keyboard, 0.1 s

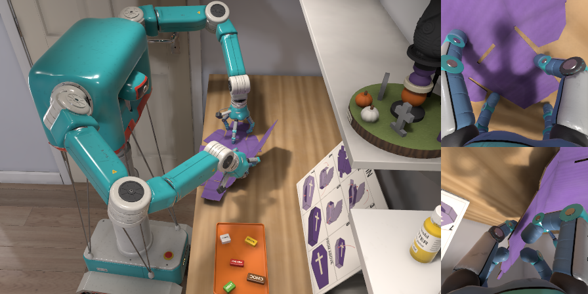R 87 898 911, 42 75 52, -28 -43 86, 8, tips 0 -1 124, 19 0 91, 0 20 90, -19 0 91. L 76 987 1228, 2 100 2, -96 1 26, 68, tips 0 41 122, 77 0 121, 0 -40 121, -76 0 121. Base. Camera 998, 0 66 75, 100 -1 0

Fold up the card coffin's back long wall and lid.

R> a13 r5 w6 k2 q4 l3 x4 thumb 0 1 0 L> x15
